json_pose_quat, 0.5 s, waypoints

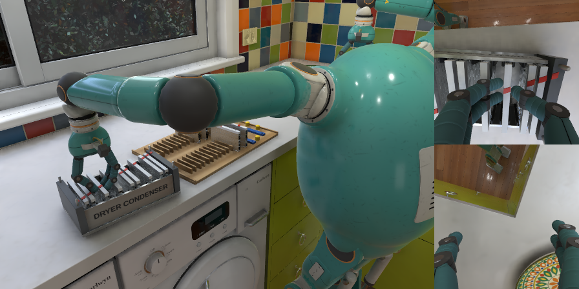R 311 -348 201, 1 1 -100, 84 54 1, 126, tips 0 -75 146, 12 74 147, -12 74 147. L 221 658 88, -1 -2 -100, -13 99 -2, 10, tips 0 15 145, 12 -13 146, -12 -12 146. Base. Camera -514 767 525, 77 -46 -45, -52 -85 -3
{"right": {"position": [0.311, -0.348, 0.201], "rotation": [0.002, 0.479, 0.878, 0.005], "gripper": 0.126, "thumb": [0.000, -0.075, 0.146], "index": [0.012, 0.074, 0.147], "middle": [-0.012, 0.074, 0.147]}, "left": {"position": [0.221, 0.658, 0.088], "rotation": [0.003, 0.066, -0.998, 0.009], "gripper": 0.010, "thumb": [0.000, 0.015, 0.145], "index": [0.012, -0.013, 0.146], "middle": [-0.012, -0.012, 0.146]}, "base": [0.000, 0.000, 0.000]}

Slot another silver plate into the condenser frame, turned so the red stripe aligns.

{"left": {"position": [0.221, 0.658, 0.106], "rotation": [0.003, 0.066, -0.998, 0.006], "gripper": 0.016, "thumb": [0.000, 0.017, 0.145], "index": [0.012, -0.016, 0.147], "middle": [-0.012, -0.015, 0.146]}}
